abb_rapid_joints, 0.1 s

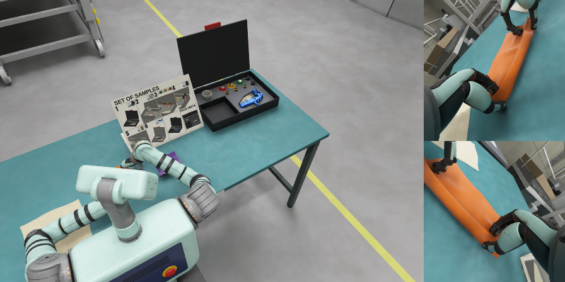R joints 40 25 -23 97 73 -92 17, 526 -95 15, 0 1 -100, 64 77 1, 23, tips 13 22 105, 18 57 105, 4 57 106. L joints 56 26 -68 121 81 -150 163, 395 34 15, 0 0 -100, -96 -28 0, 23, tips 13 -22 105, 18 -57 105, 4 -58 105. Torso joints 240. Base. Camera -386 -19 1180, 57 -34 -75, -51 -86 0
T_ROB_R: MoveAbsJ [39.9,25.3,-22.6,97.2,73.4,-92.4,16.6], vmax, fine, tool0;
T_ROB_R: g_MoveTo 22.9;
T_ROB_R: Set_thumb [12.9,21.5,104.6];
T_ROB_R: Set_index [17.7,57.1,105.3];
T_ROB_R: Set_middle [3.5,56.9,105.5];
T_ROB_L: MoveAbsJ [56.5,26.0,-67.7,120.6,80.9,-150.5,162.6], vmax, fine, tool0;
T_ROB_L: g_MoveTo 23.3;
T_ROB_L: Set_thumb [12.9,-21.5,104.6];
T_ROB_L: Set_index [17.6,-57.1,105.4];
T_ROB_L: Set_middle [3.6,-57.6,104.9];
Set_torso [239.9];
Set_base [0.0,0.0,0.0];

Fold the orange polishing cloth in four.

T_ROB_R: MoveAbsJ [40.0,25.3,-22.6,97.1,73.4,-92.3,16.5], vmax, fine, tool0;
T_ROB_R: g_MoveTo 24.1;
T_ROB_R: Set_thumb [12.6,21.2,104.5];
T_ROB_R: Set_index [17.6,57.4,105.6];
T_ROB_R: Set_middle [3.5,56.9,105.6];
T_ROB_L: MoveAbsJ [56.4,26.1,-67.7,120.6,80.5,-150.2,162.2], vmax, fine, tool0;
T_ROB_L: g_MoveTo 24.2;
T_ROB_L: Set_thumb [13.0,-20.5,105.0];
T_ROB_L: Set_index [17.7,-57.8,105.6];
T_ROB_L: Set_middle [3.3,-58.1,105.1];
